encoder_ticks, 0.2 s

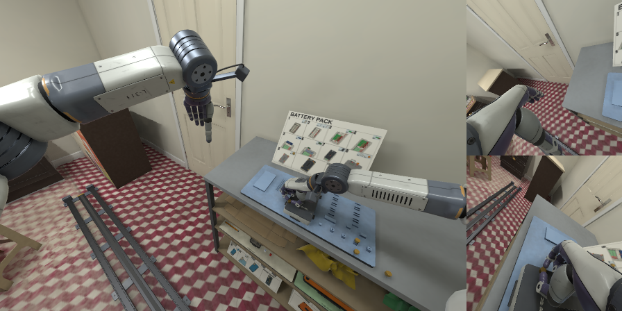R joints 95 82 -113 116 75 -37 13, 479 -336 40, -1 1 -100, 89 46 -1, 3, tips 17 34 106, 18 58 108, 7 45 63, -10 42 56, -22 42 51. L joints 112 11 -84 82 -105 91 -110, 588 -40 342, 0 0 -100, -100 0 0, 96, tips 15 12 123, 21 -106 124, 4 -106 125, -13 -107 122, -28 -104 102. Torso joints 683. Base. Camera 134 -20 561, 79 -18 -58, -23 -97 0
3124,2981,759,3373,2899,1628,2196,3,17,34,106,18,58,108,7,45,63,-10,42,56,-22,42,51,3317,2172,1096,2981,848,3084,798,96,15,12,123,21,-106,124,4,-106,125,-13,-107,122,-28,-104,102,683,0,0,2048

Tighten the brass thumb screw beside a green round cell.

3097,2970,779,3440,2639,1527,2610,0,19,40,104,19,52,105,7,44,63,-10,42,57,-21,42,51,3316,2173,1095,2981,847,3083,797,96,15,12,123,21,-106,124,4,-106,125,-13,-107,122,-28,-104,102,683,0,0,2048
